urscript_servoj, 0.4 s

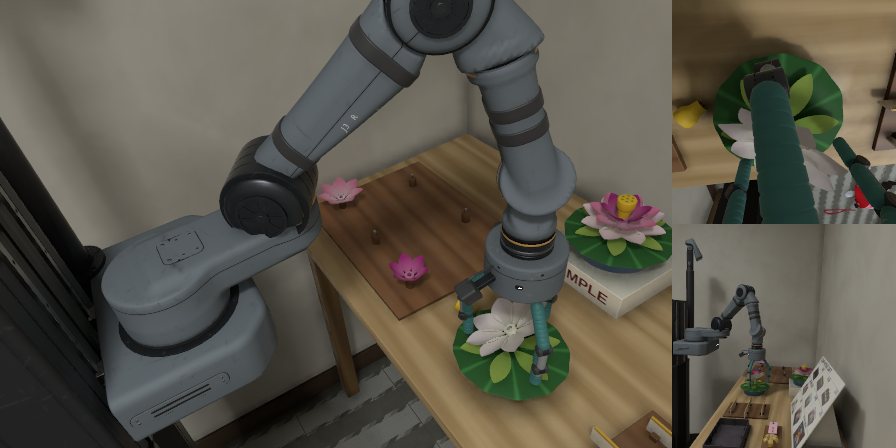R joints -3 36 39 124 -5 20 -77, 475 -162 62, 0 0 -100, 63 -77 0, 123. Torso joints 750. Base. Camera 107 -494 699, 27 73 -62, 88 -45 -15
servoj([-0.0465, 0.6266, 0.6724, 2.1719, -0.0913, 0.3428, -1.3475])
rq_move(9)
set_torso([0.750])
set_base([0.000, 0.000, 0.0000])

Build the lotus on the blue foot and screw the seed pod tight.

servoj([-0.0417, 0.5946, 0.6739, 2.1662, -0.0943, 0.3474, -1.4263])
rq_move(0)
